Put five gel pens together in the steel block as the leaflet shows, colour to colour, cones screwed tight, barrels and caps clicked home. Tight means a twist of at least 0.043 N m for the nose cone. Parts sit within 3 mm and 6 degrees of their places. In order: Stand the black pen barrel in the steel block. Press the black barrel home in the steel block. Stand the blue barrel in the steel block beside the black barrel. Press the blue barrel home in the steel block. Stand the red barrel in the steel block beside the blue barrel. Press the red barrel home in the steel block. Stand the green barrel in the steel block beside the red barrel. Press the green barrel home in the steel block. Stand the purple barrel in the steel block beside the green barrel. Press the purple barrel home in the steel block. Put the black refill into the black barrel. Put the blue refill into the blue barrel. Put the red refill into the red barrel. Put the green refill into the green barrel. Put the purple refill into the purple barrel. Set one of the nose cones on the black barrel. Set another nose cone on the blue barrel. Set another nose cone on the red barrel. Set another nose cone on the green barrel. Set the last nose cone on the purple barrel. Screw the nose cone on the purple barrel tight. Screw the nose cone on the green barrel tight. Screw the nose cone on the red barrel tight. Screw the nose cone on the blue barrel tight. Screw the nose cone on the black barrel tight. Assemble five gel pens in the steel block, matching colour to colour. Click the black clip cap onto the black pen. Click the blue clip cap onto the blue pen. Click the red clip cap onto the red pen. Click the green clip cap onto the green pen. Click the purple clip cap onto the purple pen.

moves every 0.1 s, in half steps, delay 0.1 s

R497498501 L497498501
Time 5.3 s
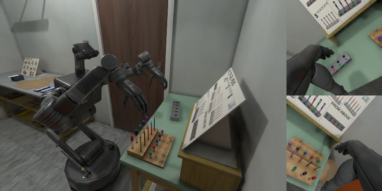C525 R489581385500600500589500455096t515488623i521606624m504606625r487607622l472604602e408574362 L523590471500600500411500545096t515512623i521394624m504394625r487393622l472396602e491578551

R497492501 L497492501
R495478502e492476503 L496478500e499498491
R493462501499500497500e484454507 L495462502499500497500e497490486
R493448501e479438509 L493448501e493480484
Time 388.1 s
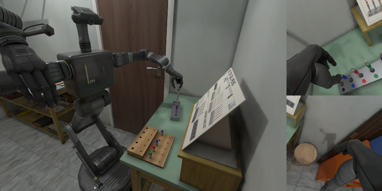C525 R430542335500600500579500439096t515488623i521606624m504606625r487607622l472604602e348539342 L561598485507600498403508522013t515473625i515433625m506457574r490460566l478461560e508546563

L447518392500492500500e578478404
L448520395500492500500e574476398
L448522395499494502500
L448522395499492502500
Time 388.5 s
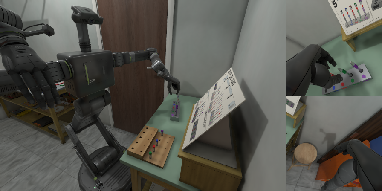C525 R431542335500600500579500439096t515488623i521606624m504606625r487607622l472604602e348539342 L552602466508600499402508517013t515473625i515434625m506457574r490460566l478461560e519543549

L448526395502492501500
L449528397500492500500
L448528399500494500500e528508367
L448528399500494500500e518510367
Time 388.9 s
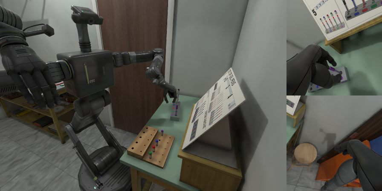C525 R431542335500600500579500439096t515488623i521606624m504606625r487607622l472604602e348539342 L542607444507600499401507512013t515473625i515434625m506457574r490460566l478461560e530543524

L448528399500494500500e506516364
L448532399499492502500e495524368
L449530397498492499500
L450534400500492500500
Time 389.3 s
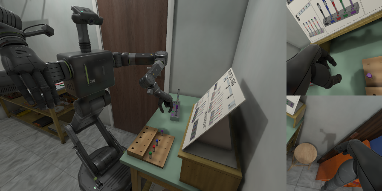C525 R431542335500600500579500439096t515488623i521606624m504606625r487607622l472604602e348539342 L532613424507600500400507507013t515473625i515434625m506457574r490460566l478461560e532546497

L449536402500494500500
L449536402498494499500e457532389
L453538409498494499500e451530398
L460540423498494499500e450532415
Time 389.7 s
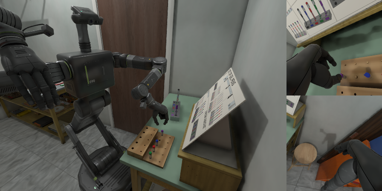C525 R431542335500600500579500439096t515488623i521606624m504606625r487607622l472604602e348539342 L522620403507600500400507502013t515473625i515434625m506457574r490460566l478461560e526553473

L472542447500494500500e460532440
L486538475
L497528497
L501512503
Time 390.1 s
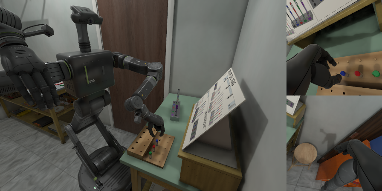C525 R430542335500600501579500439096t515488623i521606624m504606625r487607622l472604602e348539342 L516629391507600501400507498013t515473625i515434625m506457574r490460566l478461560e518559460

hold
hold
hold
hold
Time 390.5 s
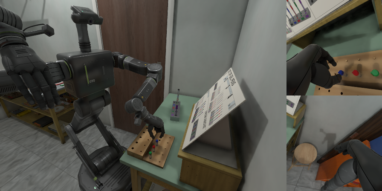C525 R431542335500600500579500439096t515488623i521606624m504606625r487607622l472604602e348539342 L516631391507600501400507498013t515473625i515434625m506457574r490460566l478461560e518561459

hold
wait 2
L500498504
L500498506
hold
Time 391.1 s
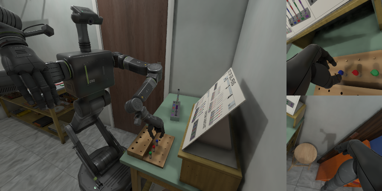C525 R431542335500600500579500439096t515488623i521606624m504606625r487607622l472604602e348539342 L516631391507600501400507498013t515473625i515434625m506457574r490460566l478461560e518561460

L500496504
hold
hold
hold
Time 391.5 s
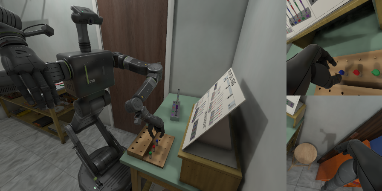C525 R431542335500600500579500439096t515488623i521606624m504606625r487607622l472604602e348539342 L516630392507600501400507498013t515473625i515434625m506457574r490460566l478461560e518560460

L499524502
L502548501
L499554502
L502540501
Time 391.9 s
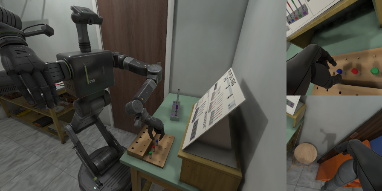C525 R431542335500600500579500439096t515488623i521606624m504606625r487607622l472604602e348539342 L516637391507600501400507498013t515473625i515434625m506457574r490460566l478461560e517565459

L499520502
hold
L501498503
L501498503
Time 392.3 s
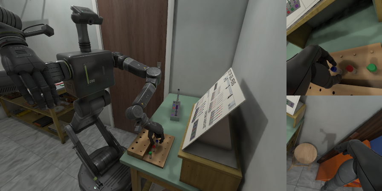C525 R431542335500600500579500439096t515488623i521606624m504606625r487607622l472604602e348539342 L516641391507600501400507498013t515473625i515434625m506457574r490460566l478461560e516567459

hold
Lt500494500i500505500
hold
Li500505500
Lt500495500i501505500
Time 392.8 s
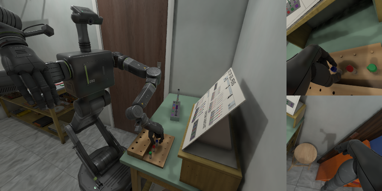C525 R431542335500600500579500439096t515488623i521606624m504606625r487607622l472604602e348539342 L516641391507600501400507498006t515468625i515438625m506457574r490460566l478461560e516567459

Lt500495500i501505500
Lt500499500i500502500
Lt501496498i501505498m500500499l500500499
Lt501493497i501508497m500500497r500500497l501500497
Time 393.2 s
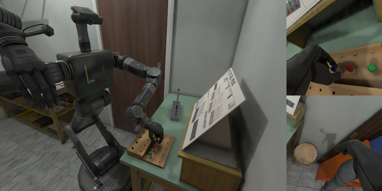C525 R431542335500600500579500439096t515488623i521606624m504606625r487607622l472604602e348539342 L516641391507600501400507498003t515466625i516440626m506457574r490460566l478461560e516567459

L501490503t501492497
L499476502t501491498m500500497r500500497l501499497e504482500
L504462517m500500497r500500497l501499497e516472513
L512456544500504500500m500500497r500500497e532466537
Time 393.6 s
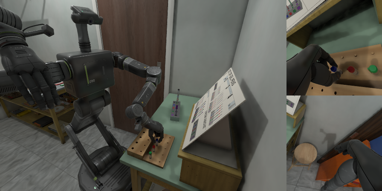C525 R431542335500600500579500439096t515488623i521606624m504606625r487607622l472604602e348539342 L516637392507600500400507498002t515466624i516441625m506456571r490460562l479460555e517564460

L524454573500506500500t501492498m500500497r500500497l500500498e548464567
L531454595499508502500e552462588
L535456605499508502500m500500497r500499498l500499499e550462600
L537456606500508500500e542462608
